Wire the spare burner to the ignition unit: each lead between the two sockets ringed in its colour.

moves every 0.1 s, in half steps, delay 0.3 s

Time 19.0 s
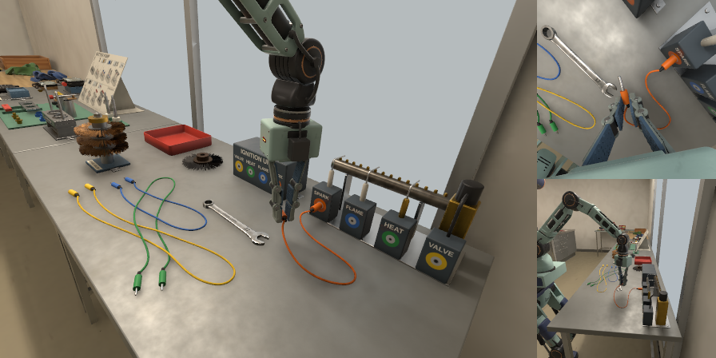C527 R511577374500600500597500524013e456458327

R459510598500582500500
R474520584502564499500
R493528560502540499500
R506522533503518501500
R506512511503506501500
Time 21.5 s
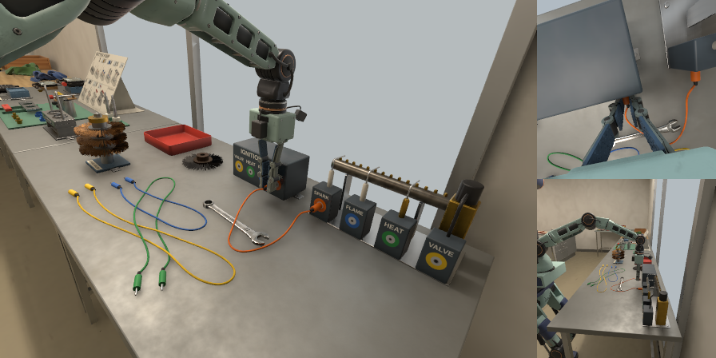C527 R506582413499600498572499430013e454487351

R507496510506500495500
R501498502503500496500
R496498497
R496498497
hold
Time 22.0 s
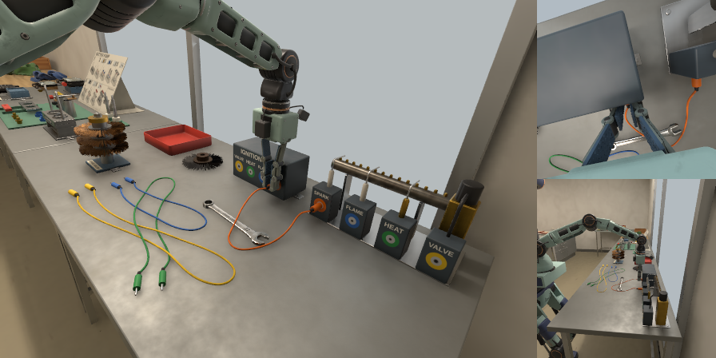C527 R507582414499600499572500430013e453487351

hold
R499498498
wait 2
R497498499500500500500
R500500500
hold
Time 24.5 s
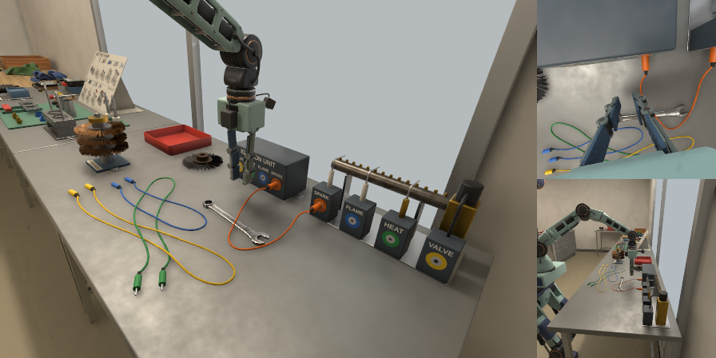C527 R484576412500600500584500446028e439471346

R383502527501422502500
R383502527499422503500e462500504
R386502528498424501500e461506507
R383502527498426501500
R385502526500430500500
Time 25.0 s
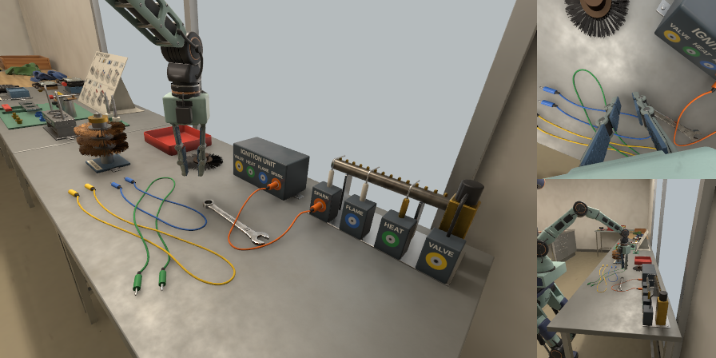C527 R453576420501600500599499514028e428467345

R387506525501438502500
R395510523501448502500
R425516516500466500500
R452520511500482500500
R478514505501494502500
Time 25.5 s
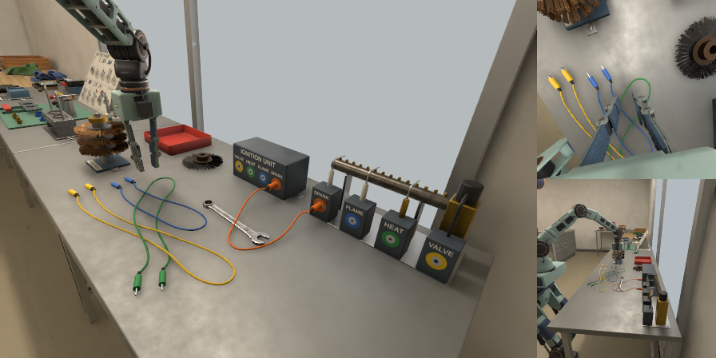C527 R421577427501600500568500573028e418470348

hold
hold
hold
R503520501
R505540502
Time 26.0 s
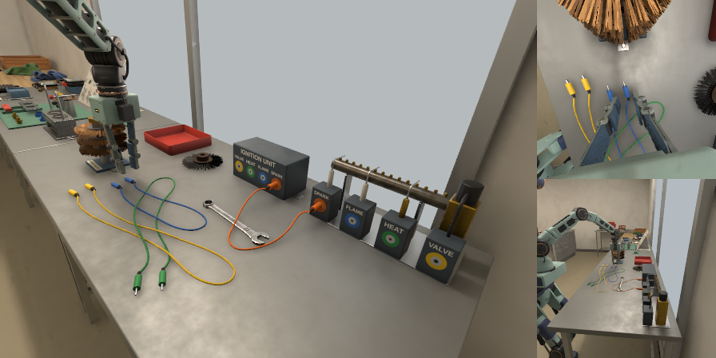C527 R409581429501600500554500584028e414474350

R504548503
R501540502
R500522500
hold
hold
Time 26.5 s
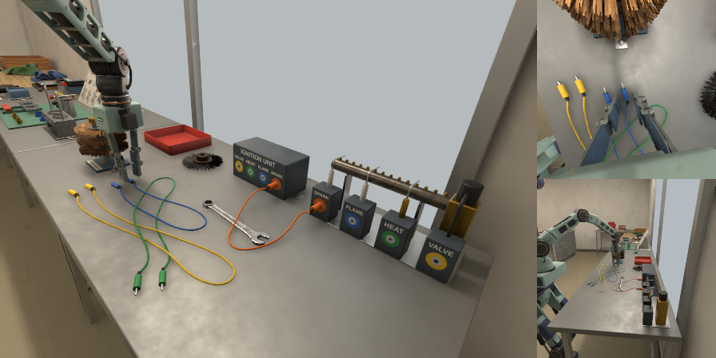C527 R409587430500600500555500584028e414477352

hold
R500500500500500500472
hold
hold
hold
hold
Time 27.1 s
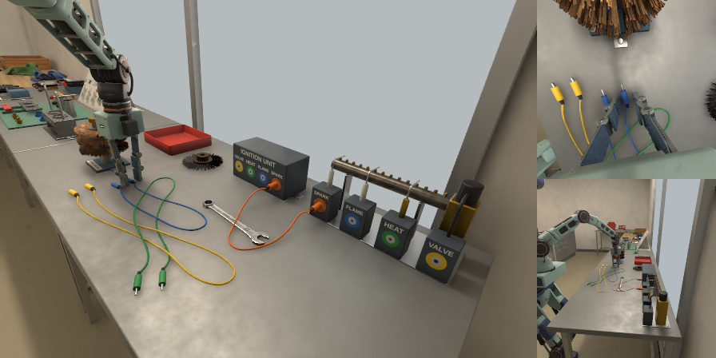C527 R409590430500600500555500584028e414478353

hold
hold
hold
R502496499
R504476498500502500500
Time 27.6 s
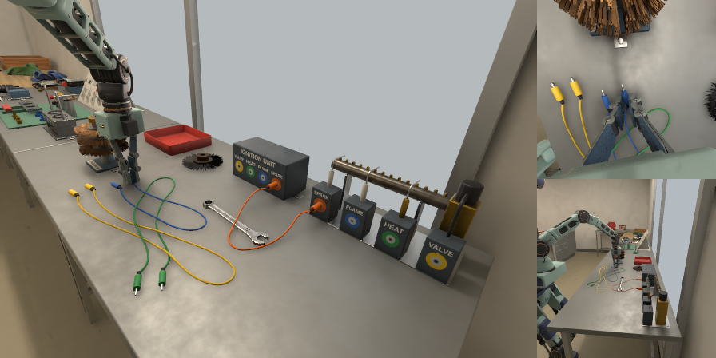C527 R409590430500600500555500584010e414478353

R512452498500510500500
R546440492500528500500
R582444484498548501500
R607464481498564501500e529474483
R616488480500572500500e527486491
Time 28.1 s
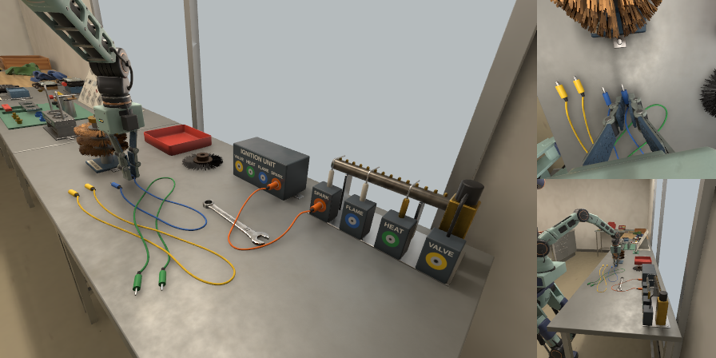C527 R411585429500600500557499582010e415475351

R620498479500578500500
R621498478499582498500
R621500478499584498500
R620502479499584498500
R620500479501580497500
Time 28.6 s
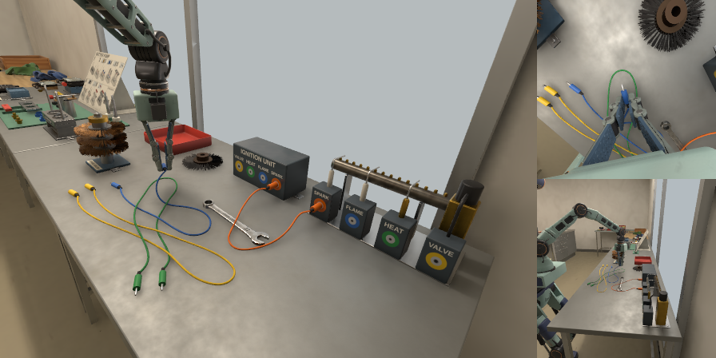C527 R439577424500600500594500535010e423469347

R622500479501576497500
R620506483502568499500
R612514489500558500500
R586520501500540500500
R551524512502522499500
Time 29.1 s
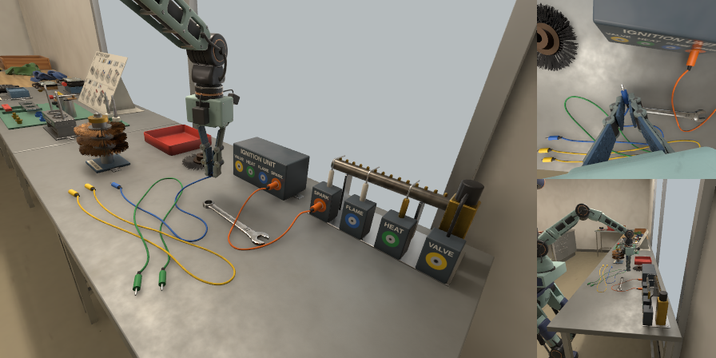C527 R472577418500600500591500458010e434472348

R523516510
hold
hold
hold
R506500503
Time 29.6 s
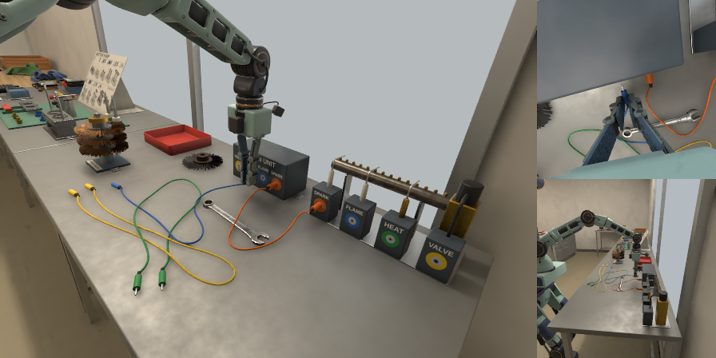C527 R492582419500600500572500431010e444482352

R512500505
R512502505
R510500506
R510500511
R511500512
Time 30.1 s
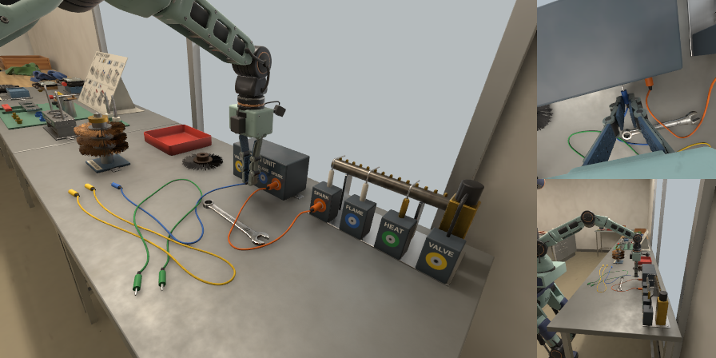C527 R493581419500600500572500431010e445482352

R514500513
R516498519
R518496522505500497500
R522496525506500495500
R526494529508500494500
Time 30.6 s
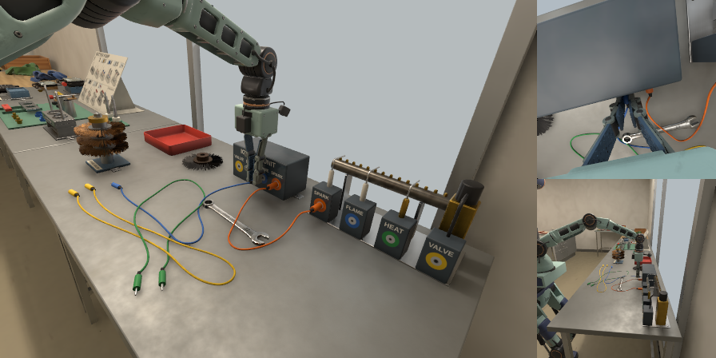C527 R496582421500600499572500431010e448487353

R526494529508500494500
R527494531
R525494530
R517494520508500494500
R507496510506500495500
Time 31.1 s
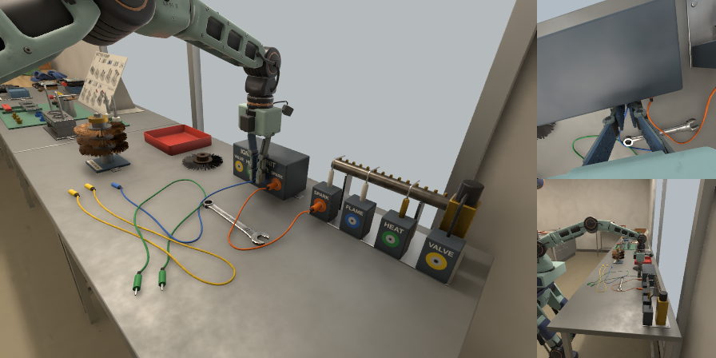C527 R498582423499600499572499430010e451492354

R502498504
R497498499504500498500
hold
hold
R497498499500500500518
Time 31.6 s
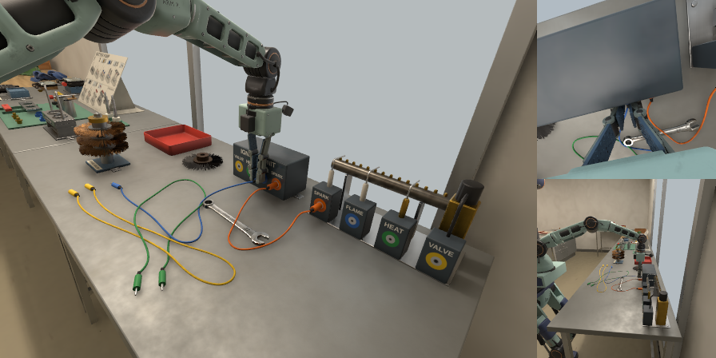C527 R498582423500600499572499430010e450490354

hold
R497496499
R500498500
hold
hold
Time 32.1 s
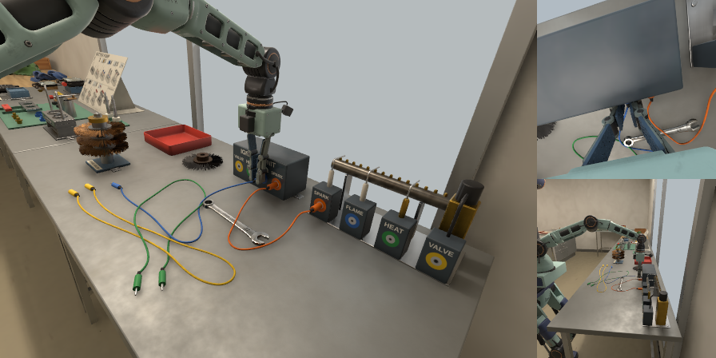C527 R498582423500600500572500430016e450489354

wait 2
R496498497
R480486488500496500500e475472495
R459474478500490500500
R423470477500472500500
R392478484500452500500
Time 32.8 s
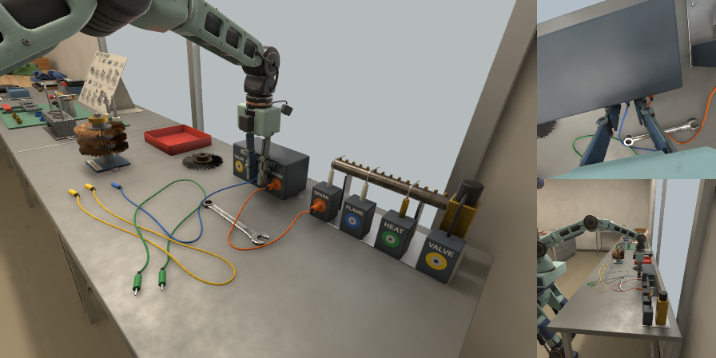C527 R497581423500600500572500430028e449488353

R377490494500438500500
R372498501498428501500
R372502505497422499500
R373502507498418501500
R374502505498416501500
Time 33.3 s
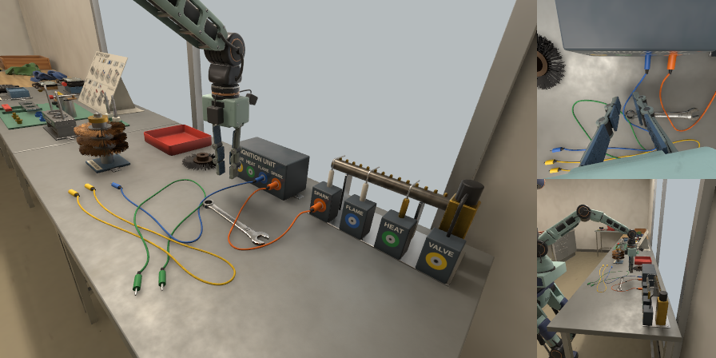C527 R475576418500600501591500459028e435472348

R374502505500418500500
R372502505501420502500
R370502506499422503500e459498499
R377506505498432501500
R383510504498442501500
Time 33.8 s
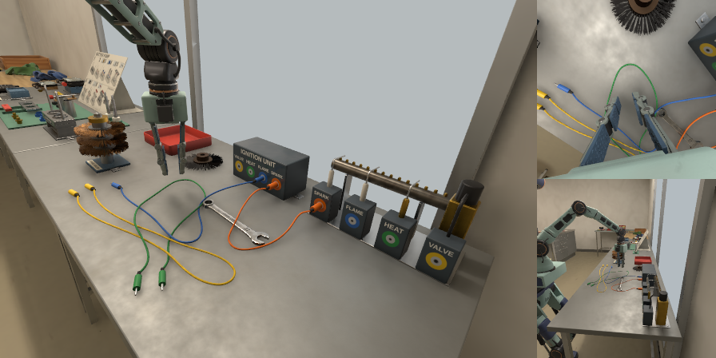C527 R440576420501600500594499534028e423465344

R411516503500460500500
R441520504501478502500
R471514501501490502500
R491504500
hold
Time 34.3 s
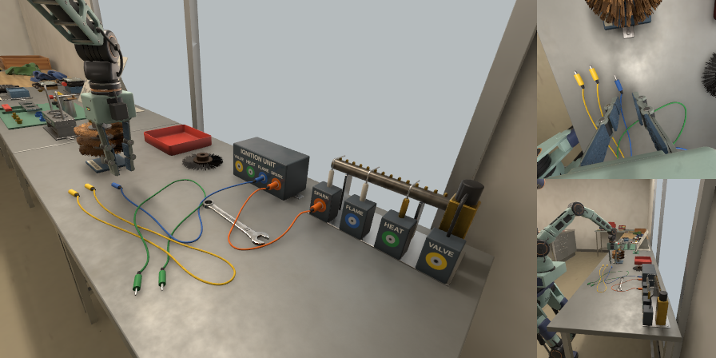C527 R408579421501600500558500581028e412467345

hold
R503522501500498500500
R504542498500496500500
R504548498498496501500
R502538499
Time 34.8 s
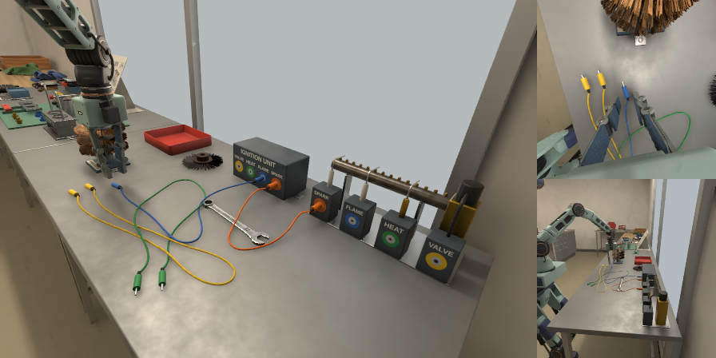C527 R404580421500600500554500584028e411467345

R500524500
hold
hold
R500498500500500500472
hold
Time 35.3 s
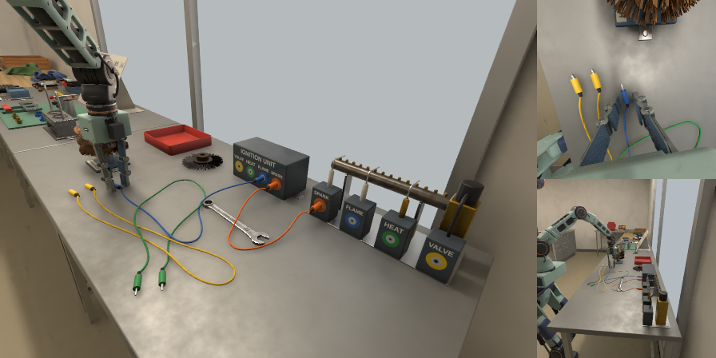C527 R404590421500600499552501585028e412472349

R500500500
hold
hold
hold
R500496500
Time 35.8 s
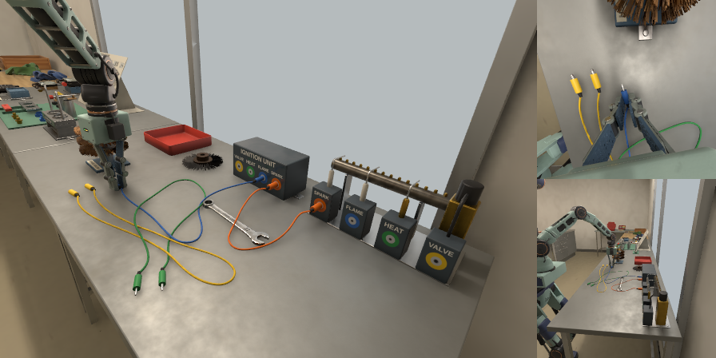C527 R404590421500600499552501585011e412472349

R504476498500502500500
R512454496500506500500
R541440483500514500500
R571442472500524500500
R595462462500532500500
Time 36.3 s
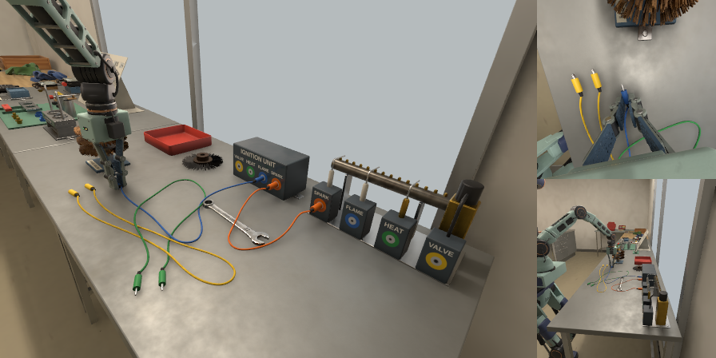C527 R405588421500600500553500585010e412471348

R606486456500536500500
R612498455500538500500e533478476
R612498455497540499500
R610500456497542499500
R612500455499546498500
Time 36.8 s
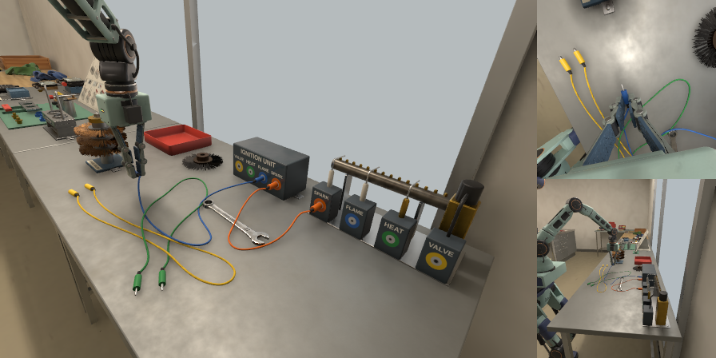C527 R425577413500600501571500570010e420460339

R611500454499548498500
R608500455499546498500
R610500456499548498500
R610498456500548500500
R610500456500548500500e535504498
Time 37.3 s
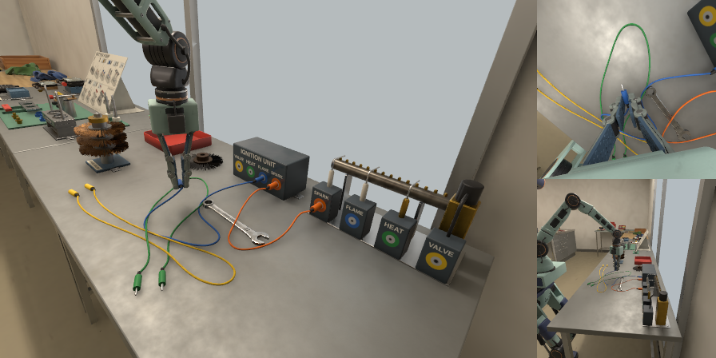C527 R455577400500600500594500535010e430456334

R614500454501548497500e535508502
R609500457501546497500e538512500
R609500455499546498500e543516500
R611500454499544498500e548520502
R609500457500540500500e551524503
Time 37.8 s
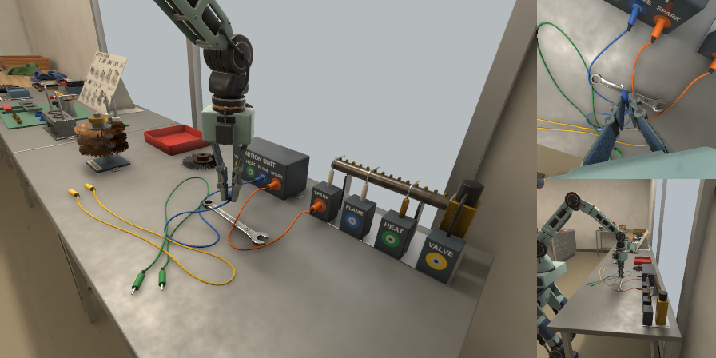C527 R486577388500600500599500489010e441457333

R608500457502540499500e553528502
R612502455501538497500e556532500
R609508462499532498500e560540503
R604514471499528498500e564550505
R580522490502520499500e553550506
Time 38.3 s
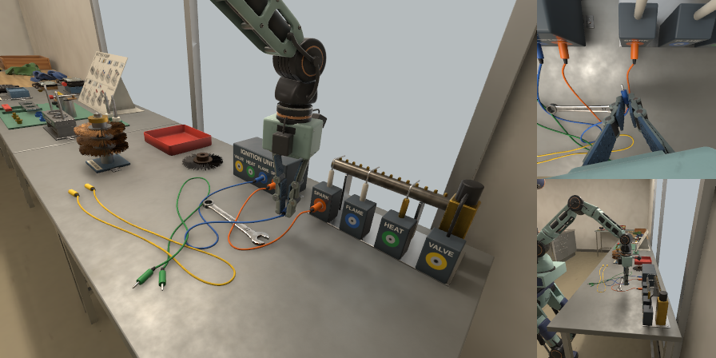C527 R517577376500600500586500449010e454463333

R549526504502512499500
R522516509
R506506503
hold
hold
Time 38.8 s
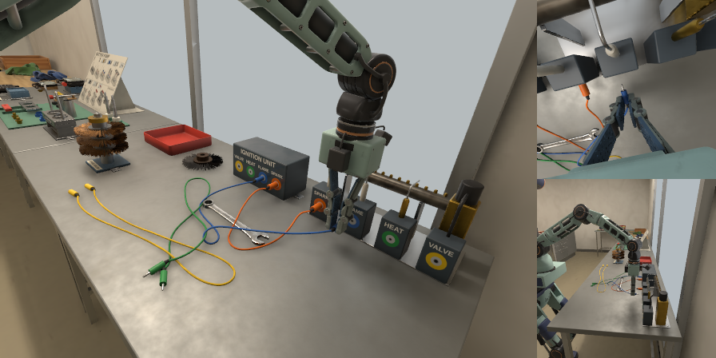C527 R541581370499600500572500431010e469476335

R506500503
R512500505
R513500507
R511500508
R512500510
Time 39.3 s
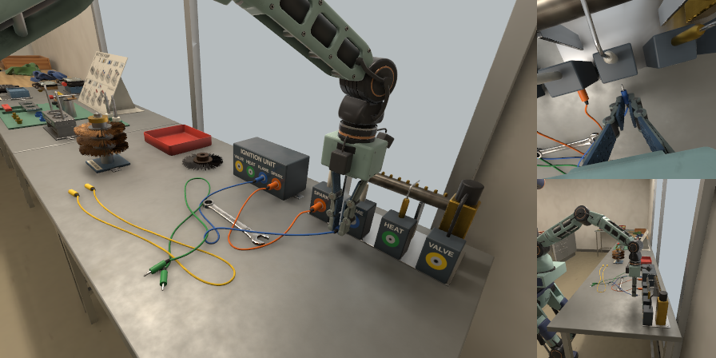C527 R542582371500600500572500431010e470477335

R513500511
R514500513
R516498519502500499500
R521496523504500495500
R525496526505500493500
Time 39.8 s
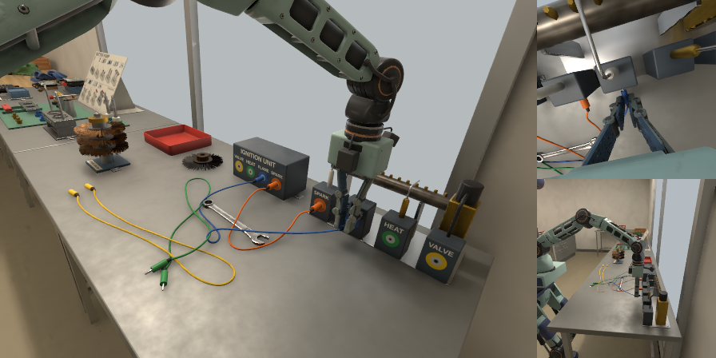C527 R545582373500600500572500431010e473481336

R530496532507500492500
R535494536509500491500
R531494534
R526494529
R517496520507500492500
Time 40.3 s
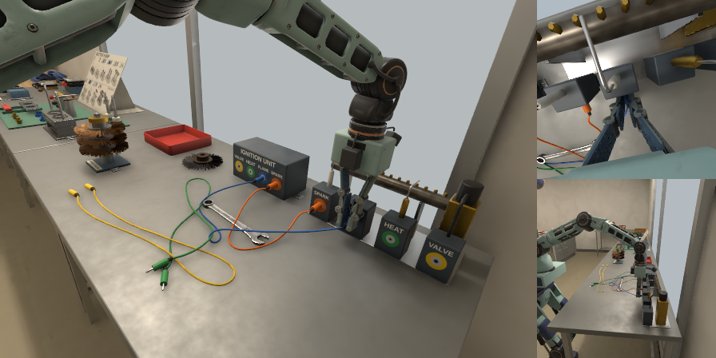C527 R547582375499600499572500430010e476485336

R507496510505500493500
R502498504504500495500
R497498499
R497498499
hold
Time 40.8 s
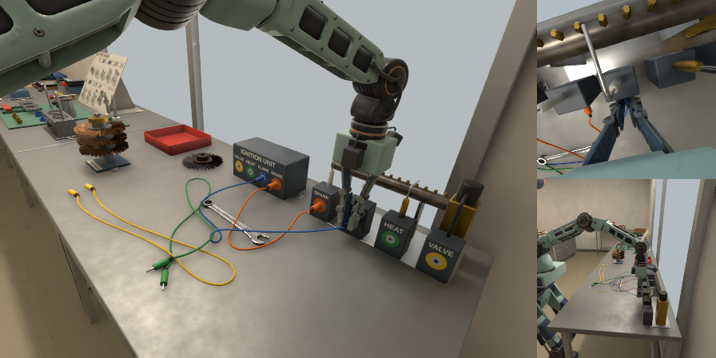C527 R547582375499600499572500430010e475485336

R497498499500500500500
hold
hold
R500500500
hold
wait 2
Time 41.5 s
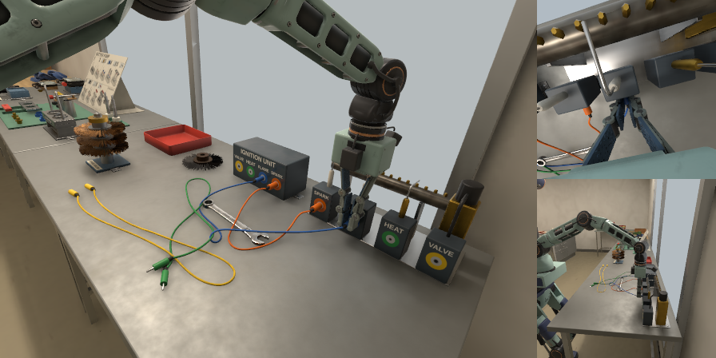C527 R547582375500600500572500430010e474483336

R499500498500500500518
R497498499
hold
R499498498
hold
hold
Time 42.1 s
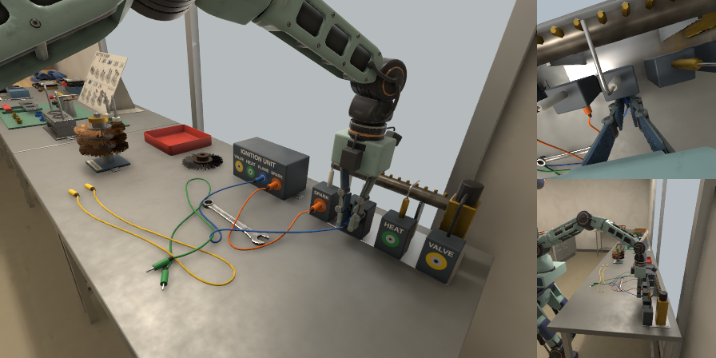C527 R547582375500600500572500430018e474483336

hold
R487492489500502500500
R470484473500504500500
R445476459500524500500
R423474447500548500500
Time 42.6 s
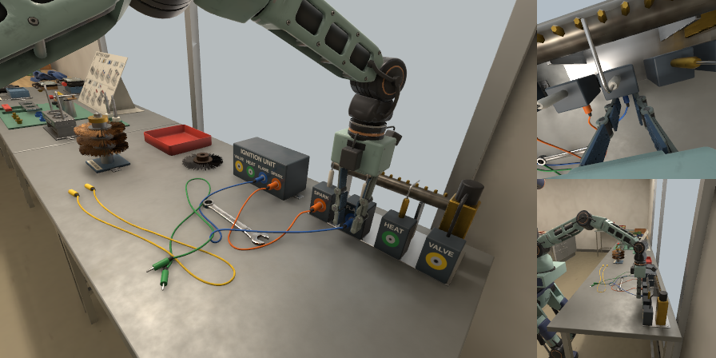C527 R547582375500600500572500430028e474483336

R406478450500566500500
R398488456500578500500
R397496466498584501500
R399498471498584501500e417464500
R405500473498584501500
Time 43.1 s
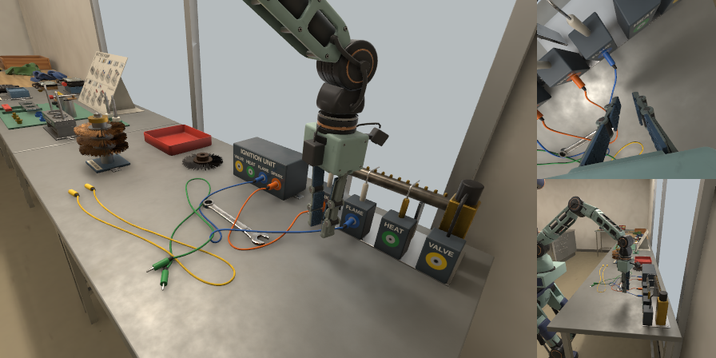C527 R527576363501600501539501408028e460465332

R405500473499584503500
R407500472501584502500
R405500473500584500500
R400502473498582501500
R398502472498582501500e420482476
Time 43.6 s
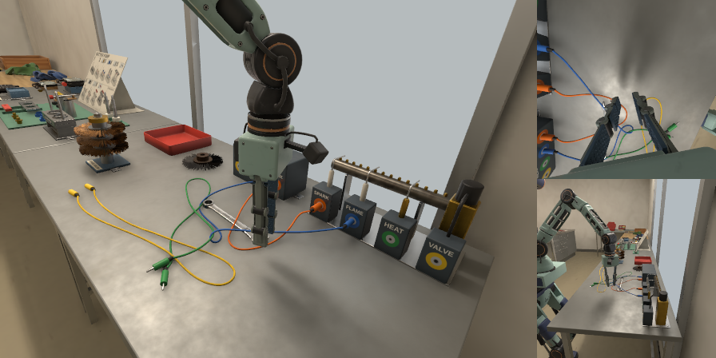C527 R500576354500600501461501408028e437453329

R395504471500578500500e419482470
R397506470501570502500e428484465
R417514475501550502500e449490475
R445520486498528501500e470498491
R472514494498512501500e488502499
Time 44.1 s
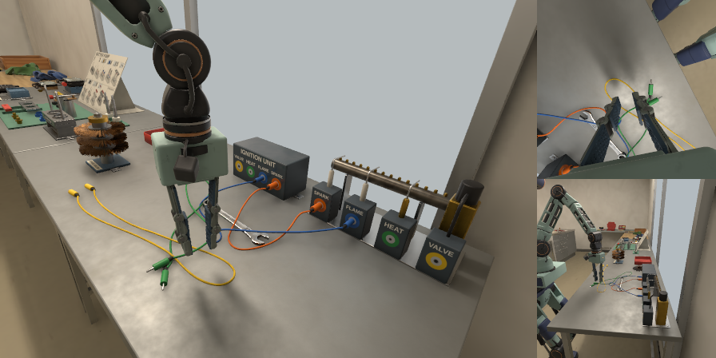C527 R472577346501600500408501461028e416446321

R492506497
hold
hold
hold
hold
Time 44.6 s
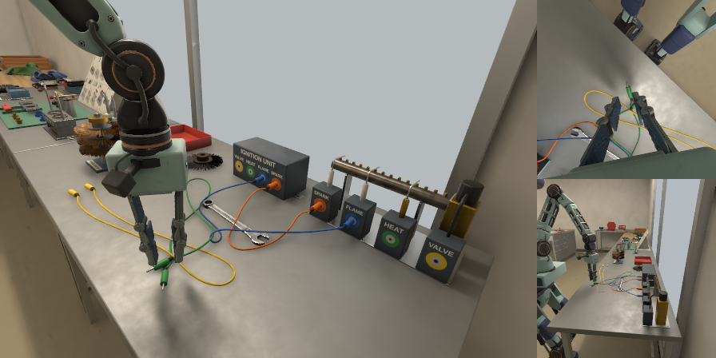C527 R462580343501600500402501479028e408445318

R492522502497500508500
R486544503497500515500
R492550502
R497542499
R496524497
hold
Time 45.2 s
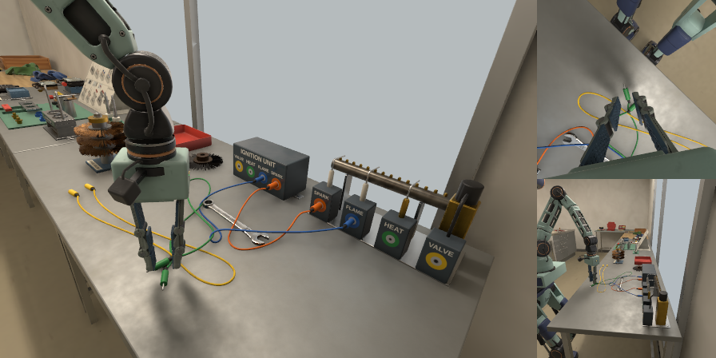C527 R460585344495600498402494479028e411448324

hold
hold
R501500502500500500472
hold
hold
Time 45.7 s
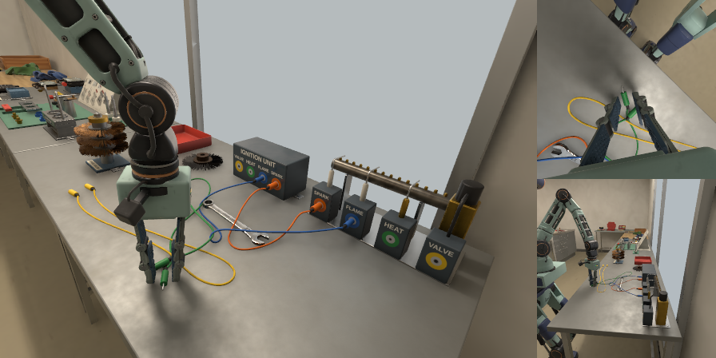C527 R459591343494600499402494479028e414451328

hold
hold
hold
R502496499
R504474500500496500500
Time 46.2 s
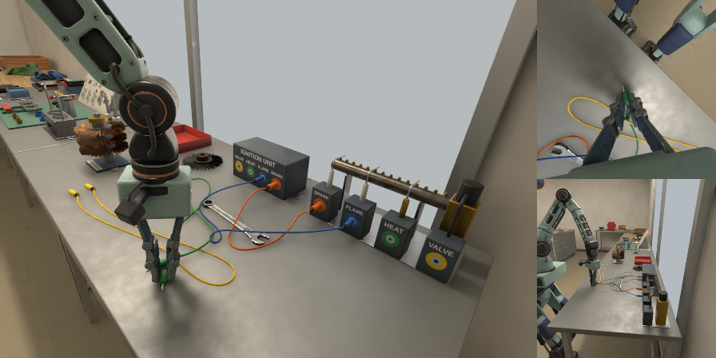C527 R459591344494600498402493479011e414451328

R513450502500490500500
R543438505500470500500
R581440508500450500500
R609464511500436500500
R621488512499426498500e569524537
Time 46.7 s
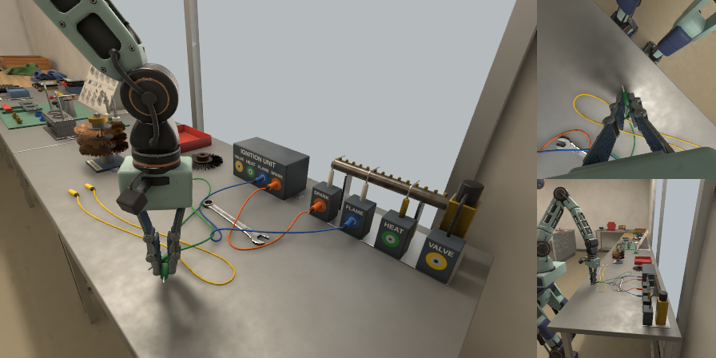C527 R461585344494600499403494476010e413448324

R625500512501418497500e577530536
R625502512503414496500
R625502512504412498500
R621502512504412498500
R619502513504412498500
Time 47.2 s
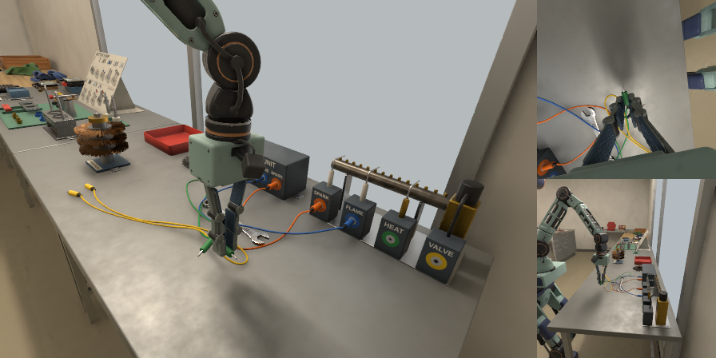C527 R489577347496600496436494424010e429451327

R620500514504412500500
R622500513504416500500
R625502514504420500500e589552494
R620508519504428500500
R613516522504438500500
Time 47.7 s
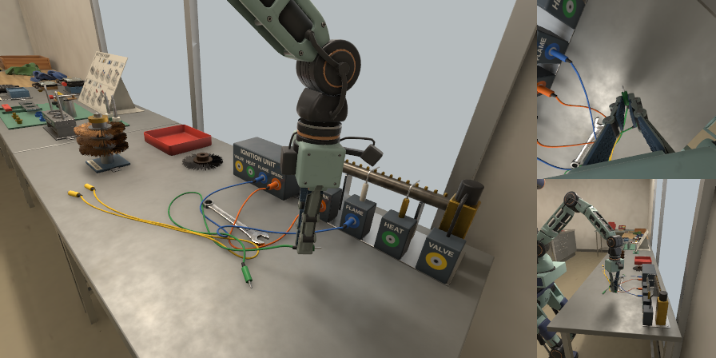C527 R524577350499600497514497401010e455459329

R584522524504458498500
R552524522502476499500
R522514516501490497500
R505506506
hold
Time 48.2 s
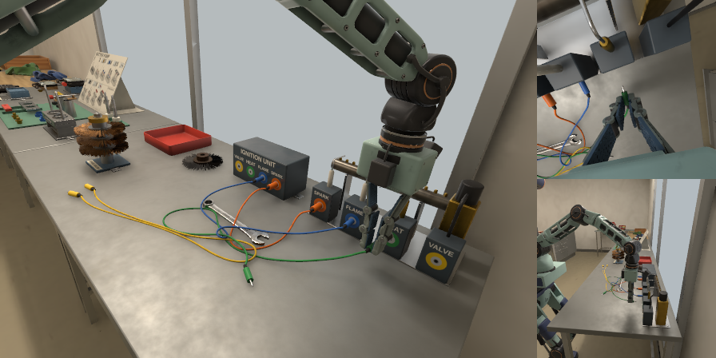C527 R554580355499600500568501427010e479477327

hold
hold
hold
R505498502
R511498503500498500500
